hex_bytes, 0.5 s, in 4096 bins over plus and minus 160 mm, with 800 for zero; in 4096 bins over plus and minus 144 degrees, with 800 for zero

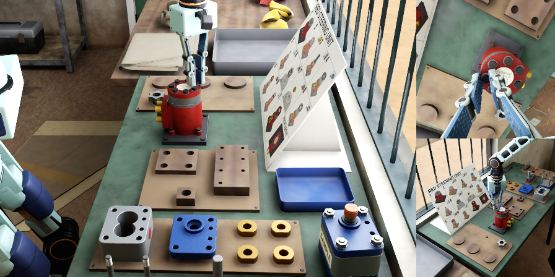R -43 559 1169, 0 100 1, -79 0 -61, 15. Base. Camera 1527, -1 53 85, 100 2 0

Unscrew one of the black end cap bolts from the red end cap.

7F98067F980180299FF03800800800
